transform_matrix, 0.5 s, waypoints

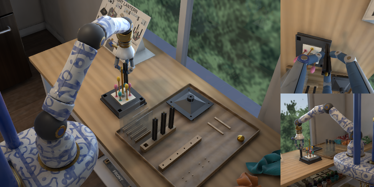R 549 236 132, -1 0 -100, 96 -28 -1, 15, tips 0 -16 146, 14 7 147, -12 7 147. Base. Camera -152 -791 1135, 45 58 -68, 79 -61 0
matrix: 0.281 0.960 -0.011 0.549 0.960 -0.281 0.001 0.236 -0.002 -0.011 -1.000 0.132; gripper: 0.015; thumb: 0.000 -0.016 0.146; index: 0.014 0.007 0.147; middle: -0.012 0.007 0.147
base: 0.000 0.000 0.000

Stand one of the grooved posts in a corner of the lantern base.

matrix: 0.280 0.960 -0.011 0.549 0.960 -0.280 0.001 0.237 -0.002 -0.011 -1.000 0.120; gripper: 0.001; thumb: 0.001 -0.012 0.145; index: 0.010 0.004 0.145; middle: -0.009 0.005 0.145
